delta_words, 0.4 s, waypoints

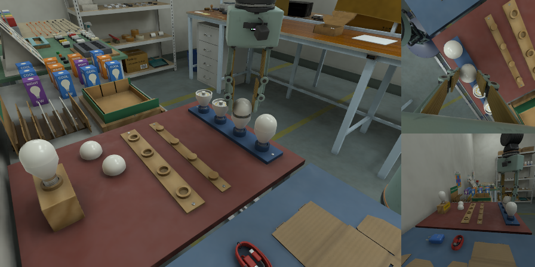R 121 314 614, -1 100 0, -100 -1 4, 55. Base. Camera 436, 0 57 82, 100 0 0

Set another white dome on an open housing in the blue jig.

R down 4 tipaway 0 close 1 B500500500
